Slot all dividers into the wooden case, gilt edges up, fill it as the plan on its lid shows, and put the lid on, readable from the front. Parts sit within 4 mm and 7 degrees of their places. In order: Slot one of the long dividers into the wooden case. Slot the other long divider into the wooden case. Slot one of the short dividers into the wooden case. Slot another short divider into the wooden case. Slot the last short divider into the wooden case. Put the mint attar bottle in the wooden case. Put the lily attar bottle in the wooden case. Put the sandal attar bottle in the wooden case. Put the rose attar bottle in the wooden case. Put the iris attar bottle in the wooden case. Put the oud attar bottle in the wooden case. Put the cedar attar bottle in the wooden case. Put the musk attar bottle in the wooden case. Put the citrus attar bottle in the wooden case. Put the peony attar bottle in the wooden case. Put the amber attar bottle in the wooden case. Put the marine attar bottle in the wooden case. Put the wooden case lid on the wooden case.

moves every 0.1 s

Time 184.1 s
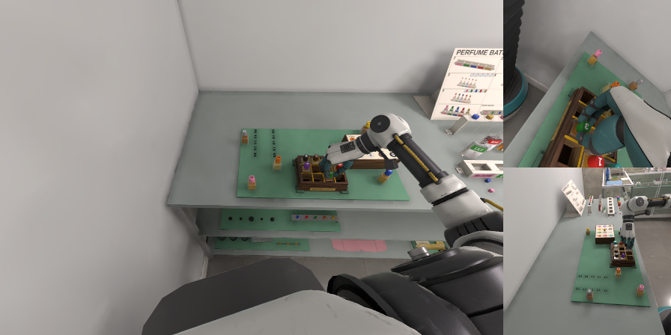C553 R570649353498600499400498508012t515532625i524558626m506559626r490543556l478542551e606596277

Rt500496500i500504500m500504500
Rt500496500i500508500m500506500r500499502l500499501
Rt500498500i500507500r501496504l501497503
Ri500503500r500499505l500499504
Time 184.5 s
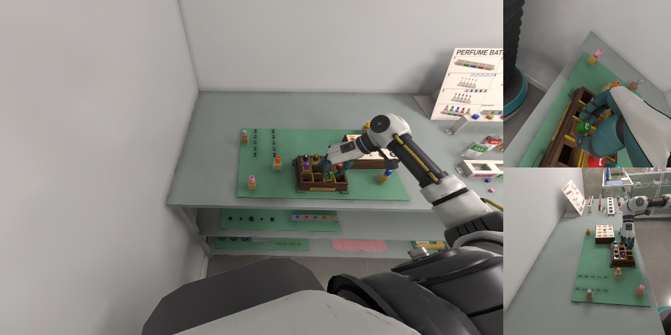C553 R570649353498600499400498508023t515527625i524565626m506565626r490541558l478540552e606596276

Rr500499503l501499503
R499494500m501500500r500501504l501500506
R499485500500501500500t500501500
R493478503500504500500r500501503
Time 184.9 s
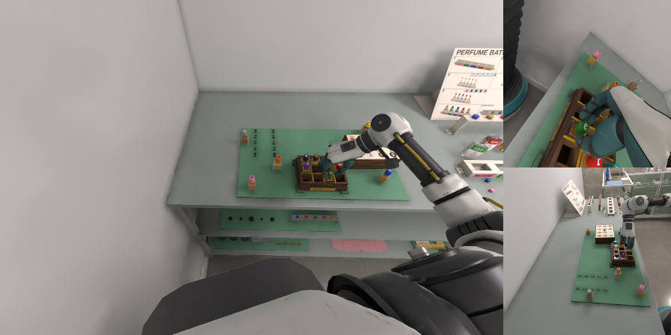C553 R570647353498600499400498509023t515528625i524566626m506566626r490541563l479539558e607595277

R484477509500508500500r500500502l500500501
R471481518500511500500
R460485527500512499500r500499501
R452490533500513499500r500499501
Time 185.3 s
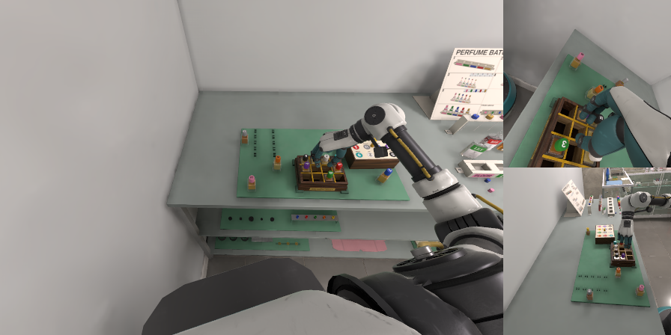C553 R561640360498600499402498521022t515528625i524566626m507566626r490541565l479539559e601600281

R449493536500513499500
R449496536501513499500
R449498535501512499500
R448499534501512499500
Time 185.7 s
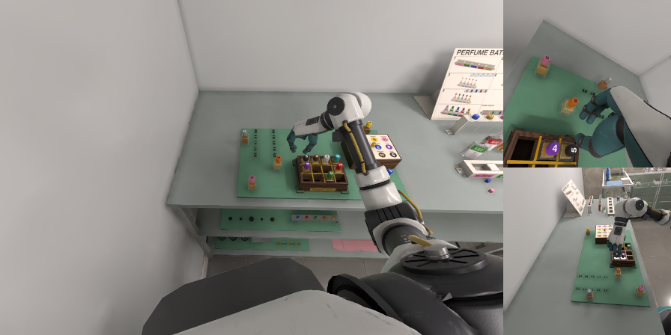C553 R542638374499600499408499538022t515528625i524566626m507566626r490540566l479539559e575614293

R449500534500512499500
R450501534501513499500
R450503534501513499500
R450504534501513499500
